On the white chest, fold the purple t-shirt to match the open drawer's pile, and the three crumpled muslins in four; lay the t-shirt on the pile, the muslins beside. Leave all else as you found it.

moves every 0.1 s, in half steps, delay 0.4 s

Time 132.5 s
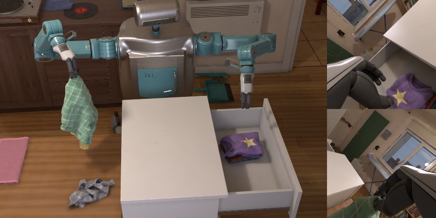C541 R405776627517593467542462418000t515532623i521545624m504544624e356793702 L587826640499600500496500600037t515479624i521427625m504427625e624800723

R519456496490508498500 L476478496499500528500
R521458496491508496500 L476480496499500526500
R522462495491508496500 L474482495498500525500
R524466495491508496500 L472484494497500527500
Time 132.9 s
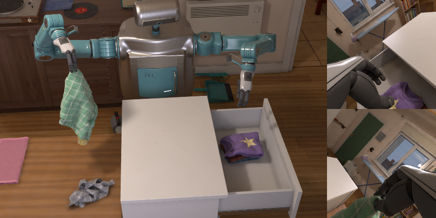C541 R407766626518590460537456418000t515532623i521545624m504544624e358790699 L581821639481598500496500600040t515481624i521426625m504425625e624800723

R526470496491508496500 L472486494499500528500
R527474494491508496500 L472490494499500528500
R529480493491508496500 L472492494499500526500
R529484493490510498500 L472494494499500526500
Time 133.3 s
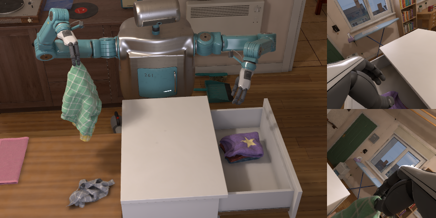C541 R412758625518587453531450419000t515532623i521545624m504544624e360786695 L575817638462593498496500600040t515481624i521426625m504425625e624800723

R533488495492514499500 L469496495499500526500
R537490495494516499500e519474482 L469498495499500526500
R544490495496518500500e523470477 L470498493498500525500
R546490494496518500500e527468475 L470498493498500525500
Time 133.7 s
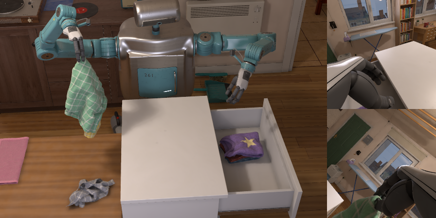C541 R417753623517583447526445421000t515532623i521545624m504544624e362783691 L569815637447585498496500600040t515481624i521426625m504425625e625800724

R551492494496518500500e535462472 L470500493500500524500
R555494494496518500500 L468500492500500524500
R562494495496520500500 L466500492498500525500
R564494494496518500500 L466500493498498525500
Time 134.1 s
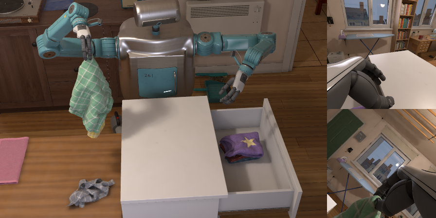C541 R424750622511580442517441421000t515532623i521545624m504544624e366778687 L562814636432573498496500600040t515481624i521426625m504425625e625800724

R568494495496518500500 L466500493500498524500
R570496494496518498500 L464500493500500524500
R575496494496518500500 L465502491498500525500
R577496495496518500500e580452477 L465502491498500525500
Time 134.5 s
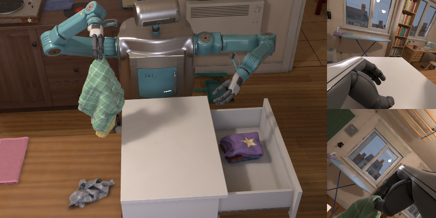C541 R437749620502578438504438422000t515532623i521545624m504544624e374770681 L554813634419558497496500600040t515481624i521426625m504425625e625801724

R580496496496518500500e585450485 L464504493499500526500
R579498496494518499500e584448498 L464504493498500523500
R566500494496514500500e574460502 L470502493498500519500
R547500497497510501500 L478500495501500513500
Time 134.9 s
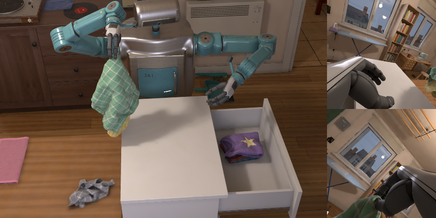C541 R452748619494577436494436424000t515532623i521545624m504544624e388761673 L546812632410543496496500600040t515481624i521426625m504425625e624803721

R525500498498506499500 L488500497501500507500
hold
hold
hold
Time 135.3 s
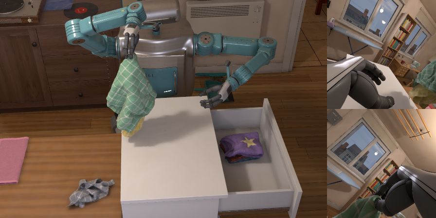C541 R467747618486575435485433427000t515532623i521545624m504544624e405751672 L539812631404528496496500600040t515481624i521426625m504425625e624806718

hold
hold
hold
hold
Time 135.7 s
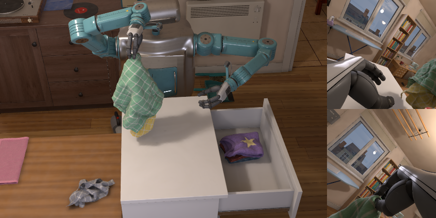C541 R468747618485574434484433428000t515532623i521545624m504544624e410750671 L538812630404526496496500600040t515481624i521426625m504425625e624806717

hold
hold
hold
hold
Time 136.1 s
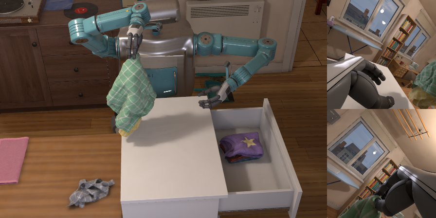C541 R468747618485574434484433428000t515532623i521545624m504544624e409750671 L538812630404527496496499600040t515481624i521426625m504425625e624806717

hold
hold
hold
hold
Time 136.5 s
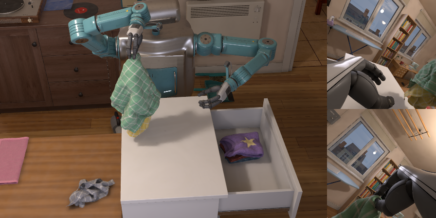C541 R468747618485574434484433428000t515532623i521545624m504544624e409750671 L538812630404527496496499600040t515481624i521426625m504425625e624806717

hold
hold
hold
hold
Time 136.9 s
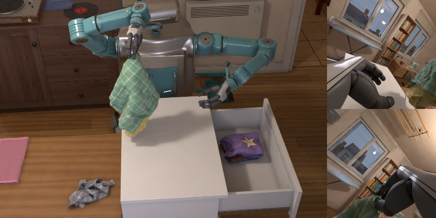C541 R468747618485574434484433428000t515532623i521545624m504544624e409750671 L539812630404527496496499600040t515481624i521426625m504425625e624806717

hold
hold
hold
hold
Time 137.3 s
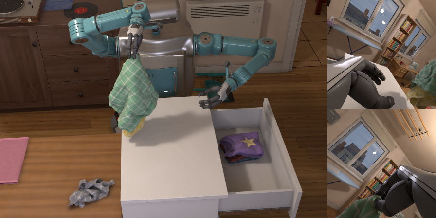C541 R468747618485574434484433428000t515532623i521545624m504544624e409750671 L539812630404527496496499600040t515481624i521426625m504425625e624806717

hold
hold
hold
hold
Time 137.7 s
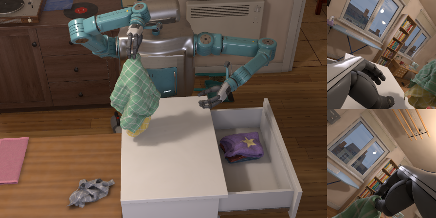C541 R468747618485574434484433428000t515532623i521545624m504544624e409750671 L538812630404527496496499600040t515481624i521426625m504425625e624806717

hold
hold
hold
hold
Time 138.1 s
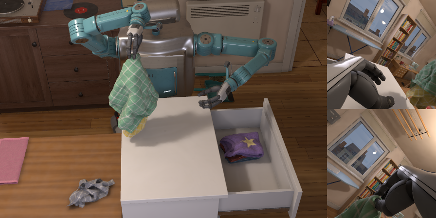C541 R468747618485574434484433428000t515532623i521545624m504544624e409750671 L538812630404527496496499600040t515481624i521426625m504425625e624806717

hold
hold
hold
R500498500 L487508501499500502500
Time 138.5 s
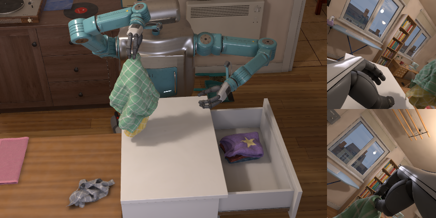C541 R468747618485574434484433428000t515532623i521545624m504544624e409750671 L538812630404527496496499600040t515481624i521426625m504425625e624806717

R500494500 L473516501
R500492500 L456524500499500502500e496508474
R500490500 L445526500e494506464
R500490500 L441526500501500503500e492512459
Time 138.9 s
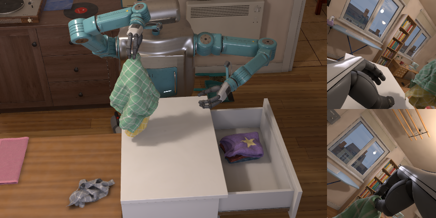C541 R468747618485574434484433428000t515532623i521545624m504544624e409750671 L538812630404526496496500600040t515481624i521426625m504425625e624806717

R500490500 L443526501500500504500e487532459
R500490500 L441524500
R502490501 L439520499499500502500
R500490500 L439516499498500504500
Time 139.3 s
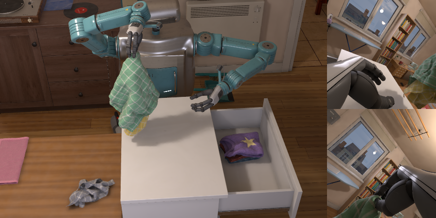C541 R468745618485574434484433428000t515532623i521545624m504544624e410749671 L529817631403525496496500600040t515481624i521426625m504425625e623808711

R500490500 L439516499500498504500
R500490500 L437514498
R500492500 L437510498
R500492500 L435510498
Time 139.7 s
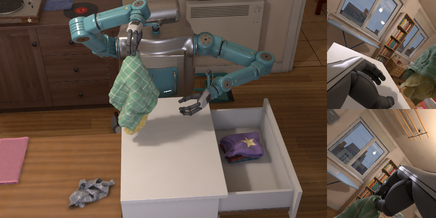C541 R469743618485574434484433428000t515532623i521545624m504544624e410749672 L516822631403523497497500600040t515481624i521426625m504425625e619817702

R500492500 L435510499
R499494502 L435508499
R499494502 L435506498
R500494500 L444504499e450526465
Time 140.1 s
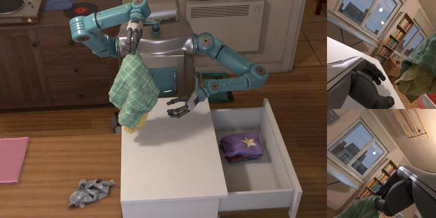C541 R469742618486574435484433428000t515532623i521545624m504544624e411748672 L504824630402521496496500600040t515481624i521426625m504425625e611830693

L457502498
R500498500 L477500498
L491500500
hold
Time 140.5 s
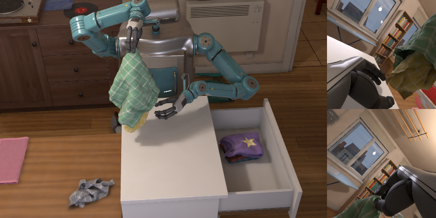C541 R468740618485574434484433428000t515532623i521545624m504544624e411748673 L489826630402521496496500600040t515481624i521426625m504425625e599841684

hold
hold
R509500500 L513496501499500497500t500499500
R520500500502498501500 L525492502501500494500t501492499i500505500m500502500
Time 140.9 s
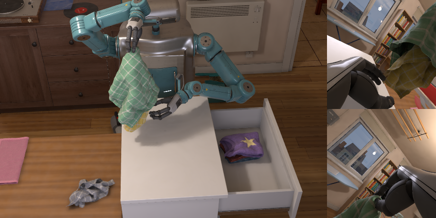C541 R468740618485574434484433428000t515532623i521545624m504544624e411747673 L485826630402521496496500600040t515481624i521426625m504425625e594843680

R534500502 L540486503500500489500t500498500i500502500
R540502503500498500500 L551482503499500487500t500493499i500505499m500503500
R542502503500496500500 L555480505500502485500t499502500i500499500m500501500
R540502503500496500500 L555480505502502486500
R539502502500496500500 L553480504500500485500
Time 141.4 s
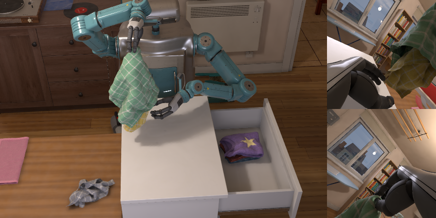C541 R470740618486574435484433427000t515532623i521545624m504544624e413747673 L487826630403523496496500600038t515479624i521426625m504426625e596841681

R537502501498496499500e527494503 L551482503500500485500
R534502502 L549484502500500485500
R532502501500496500500 L549486502500500485500e533448530
R532504501 L549488502500500485500
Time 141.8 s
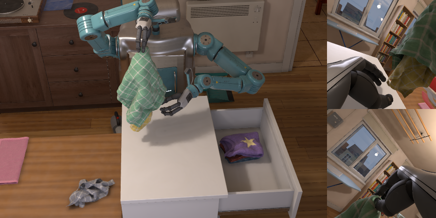C541 R479740618487575435486433427000t515532623i521545624m504544624e420746672 L498822631406533496496500600034t515477624i521428625m504428625e606829685

R528506501500496500500 L548490501503500484500
R523506502 L545490502503500484500
R522504501500496500500 L545492502500500485500
R519504502500496500500 L545494502498502484500
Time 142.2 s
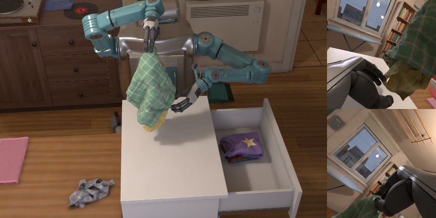C541 R486741619489574434488433427000t515532623i521545624m504544624e425746672 L509819632410543496496500600035t515478624i521428625m504428625e614819690

R517506501500496500500 L545496502498502479500
R513510499503496499500 L543496502498504475500
R513514499504496500500 L546498501497506472500
R513520501504494500500 L548496501495508472500
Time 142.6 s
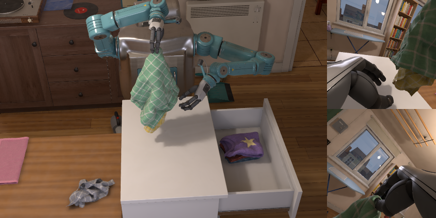C541 R492742619490574434489433426000t515532623i521545624m504544624e429746672 L519817632415553496496500600035t515478624i521428625m504428625e618812697

R513524501504494500500 L547496503495508472500
R509526500504496500500 L543496502496508470500
R509526500504496500500 L539498502496508470500
R509528500503494499500e494506493 L532498501496508470500
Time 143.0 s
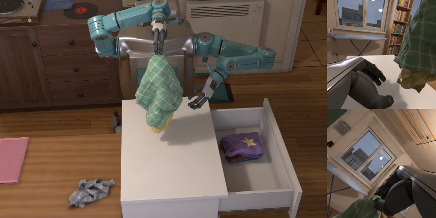C541 R495744619492575435491434425000t515532623i521545624m504544624e431747671 L529817632425567498499502600035t515478624i521428625m504428625e620808701

R506530501503494499500 L524498500493508471500
R500528500504496500500 L513498499494508473500
R496528498506494501500 L504498500496508479500
R490528498507494499500 L501500498497506483500
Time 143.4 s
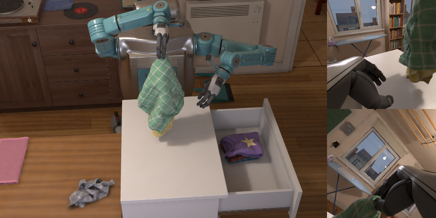C541 R497748619494577437494436423000t515532623i521545624m504544624e431749669 L538817633439579499505505600035t515478624i521428625m504428625e621805703

R483526499507494499500 L499502497497506488500
R487516501504496500500 L498504499499504493500
R496506500
hold
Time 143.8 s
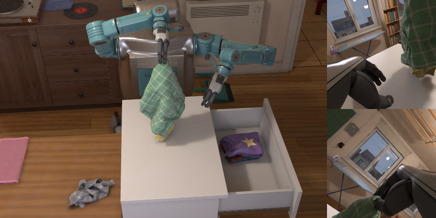C541 R498754619497579438497438421000t515532623i521545624m504544624e429751667 L543817633456590499512507599035t515478624i521428625m504428625e620804700

hold
hold
R483512499502496501500 L499502497500504496500
R466524498504492500500 L499506497500506491500
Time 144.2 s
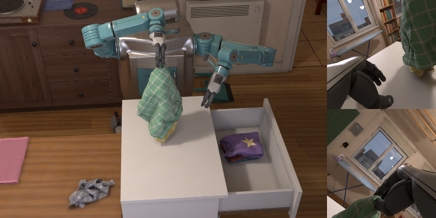C541 R496759619500581441499441419000t515532623i521545624m504544624e425753665 L543818633463593499516508598035t515478624i521428625m504428625e619804698

R451532496506492501500 L497508497498508490500
R447532496506492501500e438520497 L498510495498508490500
R446532498506492501500 L500510496498508490500
R444532497506492501500 L500510496498506490500
